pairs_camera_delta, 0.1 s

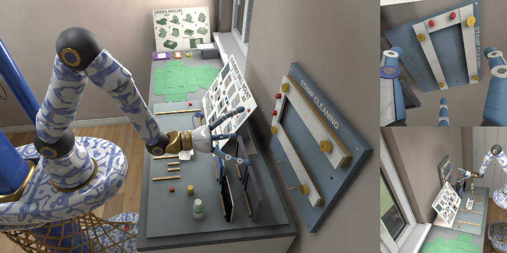R 153 29 727, 100 -9 3, 3 -3 -100, 142, tips 0 -89 143, 77 44 143, -77 44 143. Base. Camera 801, -4 -74 -67

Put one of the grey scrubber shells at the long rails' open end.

position x=+10 y=+47 z=-15 rotation rx=+6.3 ry=-0.6 rz=+0.1 thumb thumb_x=+0 thumb_y=+4 thumb_z=+1 index index_x=-7 index_y=-4 index_z=+3 middle middle_x=+7 middle_y=-4 middle_z=+3 | base forward=+0 left=+0 turn_left=+0.0
